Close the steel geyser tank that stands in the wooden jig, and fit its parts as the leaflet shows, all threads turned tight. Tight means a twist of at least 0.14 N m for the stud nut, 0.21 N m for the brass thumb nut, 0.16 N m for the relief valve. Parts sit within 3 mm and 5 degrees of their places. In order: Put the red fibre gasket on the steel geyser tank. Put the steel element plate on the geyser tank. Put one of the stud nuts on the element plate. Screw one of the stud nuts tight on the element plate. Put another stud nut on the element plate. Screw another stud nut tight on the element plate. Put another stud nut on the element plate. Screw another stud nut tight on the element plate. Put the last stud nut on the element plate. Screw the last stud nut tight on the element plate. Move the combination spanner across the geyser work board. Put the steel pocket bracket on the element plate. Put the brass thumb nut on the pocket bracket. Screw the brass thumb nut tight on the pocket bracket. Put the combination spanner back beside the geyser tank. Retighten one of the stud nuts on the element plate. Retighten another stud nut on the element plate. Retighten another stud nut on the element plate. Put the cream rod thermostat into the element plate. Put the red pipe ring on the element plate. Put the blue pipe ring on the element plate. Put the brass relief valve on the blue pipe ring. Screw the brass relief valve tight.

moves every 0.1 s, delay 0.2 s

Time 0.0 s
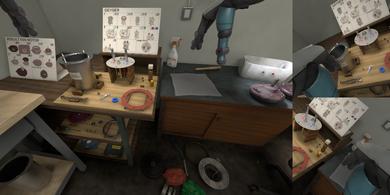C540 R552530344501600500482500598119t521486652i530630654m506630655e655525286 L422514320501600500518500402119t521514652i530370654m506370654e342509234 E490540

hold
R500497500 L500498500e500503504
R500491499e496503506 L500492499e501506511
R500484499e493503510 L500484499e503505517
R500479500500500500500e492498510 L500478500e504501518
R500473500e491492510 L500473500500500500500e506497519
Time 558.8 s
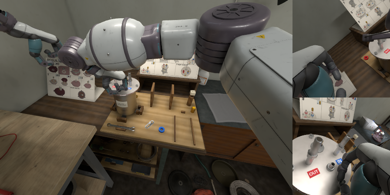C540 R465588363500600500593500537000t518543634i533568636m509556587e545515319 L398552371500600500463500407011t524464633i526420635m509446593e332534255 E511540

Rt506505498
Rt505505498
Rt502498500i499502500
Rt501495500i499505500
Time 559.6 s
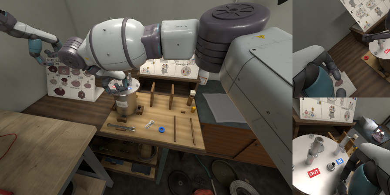C540 R465588363500600500593500537007t525538633i527574635m509556587e545515318 L398552370500600500463500407011t524464633i526420635m509446593e332534255 E511540

Rt491506500i507494500
Rt497506500i502494499
Rt503507499i498494498
Rt506507499i496493498
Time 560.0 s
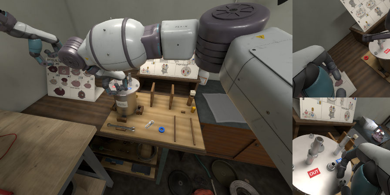C540 R465588363501600500593500537000t513543633i538570636m509556587e545515319 L398552371500600500463500407011t524464633i526420635m509446593e332534255 E511540

Rt506505499
Rt506504499i497497499
Rt506503498i496497498
Rt507503498i496497498
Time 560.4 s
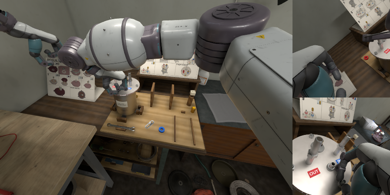C540 R465588363501600500593499537000t515546634i536566635m509556587e545515319 L398552371500600500463500407011t524464633i526420635m509446593e332534256 E511540

Rt507504497i496497497
Rt507504497i496497497
Rt507505497i496497497
Rt507505497
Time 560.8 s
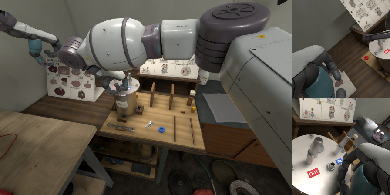C540 R465588363500600500593500537000t519543634i532568636m509556587e545515319 L398552371500600500463500407011t524464633i526420635m509446593e332534255 E511540

Rt506505498
Rt503499500i499501500
Rt502496500i499504500
Rt501495500i499505500
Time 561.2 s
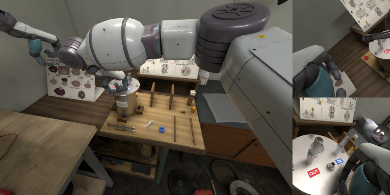C540 R465588363500600500593500537000t524542634i528570636m509556587e545515319 L398552371500600500463500407011t524464633i526420635m509446593e332534256 E511540

Rt498497500i502504500
Rt492500500i506500500
Rt489503500i510497500
Rt489505500i509495500
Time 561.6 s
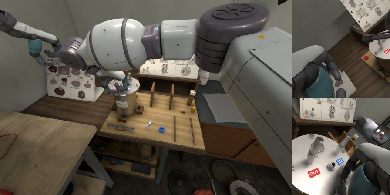C540 R465588363501600500593500537007t524538633i528574636m509556587e545515318 L398552370500600500463500407011t524464633i526420635m509446593e332534255 E511540

Rt495505500i505495499
Rt501506499i500494498
Rt505507499i496493498
Rt505507498i495493498
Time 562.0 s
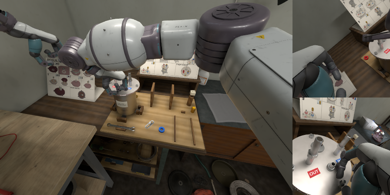C540 R465588363501600500593500537000t513543633i539569635m509556587e545515319 L398552371500600500463500407011t524464633i526420635m509446593e332534255 E511540

Rt505504499i496497499
Rt506504498
Rt507504498i497497498
Rt507504498i497497498
